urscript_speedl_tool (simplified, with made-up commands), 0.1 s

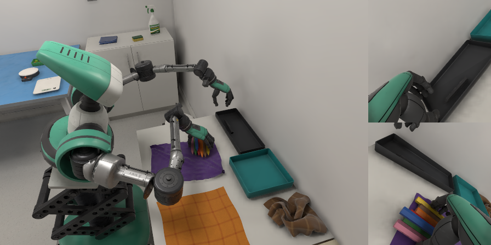R 31 777 799, 0 100 0, 100 0 2, 79, tips 16 2 125, 21 96 126, 4 96 126, -13 96 121, -27 94 107. L 155 683 990, 0 100 0, -100 0 4, 36, tips 15 -21 124, 21 -72 125, 4 -72 125, -13 -73 122, -28 -75 110. Base. Camera 802, -3 63 78, 100 5 0

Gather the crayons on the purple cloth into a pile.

right: speedl(in_tool([-0.030, -0.029, -0.008, 0.00, 0.00, 0.00]), a=5)
right: rq_move(84)
right: set_thumb([0.000, 0.000, 0.000])
right: set_index([0.000, 0.000, 0.000])
right: set_middle([0.000, 0.000, 0.000])
right: set_ring([0.000, 0.000, 0.000])
right: set_little([0.000, 0.000, 0.000])
left: speedl(in_tool([0.000, 0.000, 0.000, 0.00, 0.00, 0.00]), a=5)
left: rq_move(160)
left: set_thumb([0.000, 0.000, 0.000])
left: set_index([0.000, 0.000, 0.000])
left: set_middle([0.000, 0.000, 0.000])
left: set_ring([0.000, 0.000, 0.000])
left: set_little([0.000, 0.000, 0.000])
set_base([0.000, 0.000, 0.00])
